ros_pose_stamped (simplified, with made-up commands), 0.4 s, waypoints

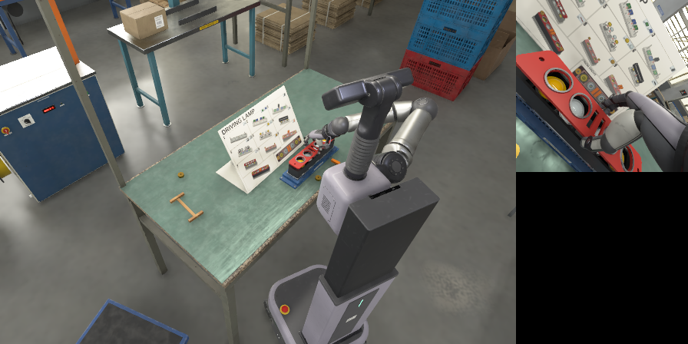R 438 -140 898, 0 -2 -100, 92 39 0, 52, tips 13 8 105, 20 72 105, 5 72 105, -9 36 47. Base. Camera -434 549 1915, 61 -30 -74, -42 -91 1
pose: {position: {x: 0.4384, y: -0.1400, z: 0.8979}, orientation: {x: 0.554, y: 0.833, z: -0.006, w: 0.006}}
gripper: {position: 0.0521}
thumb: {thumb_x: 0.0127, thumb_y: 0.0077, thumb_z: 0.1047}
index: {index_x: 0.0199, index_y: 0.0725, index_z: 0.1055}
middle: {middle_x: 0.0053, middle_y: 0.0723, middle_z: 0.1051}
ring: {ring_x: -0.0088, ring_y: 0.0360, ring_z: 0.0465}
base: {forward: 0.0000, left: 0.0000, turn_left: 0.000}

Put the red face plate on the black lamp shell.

pose: {position: {x: 0.4385, y: -0.1407, z: 0.8946}, orientation: {x: 0.554, y: 0.833, z: -0.007, w: 0.006}}
gripper: {position: 0.0372}
thumb: {thumb_x: 0.0141, thumb_y: 0.0377, thumb_z: 0.0987}
index: {index_x: 0.0189, index_y: 0.0578, index_z: 0.1045}
middle: {middle_x: 0.0046, middle_y: 0.0567, middle_z: 0.1020}
ring: {ring_x: -0.0088, ring_y: 0.0360, ring_z: 0.0469}
base: {forward: 0.0000, left: -0.0001, turn_left: 0.000}
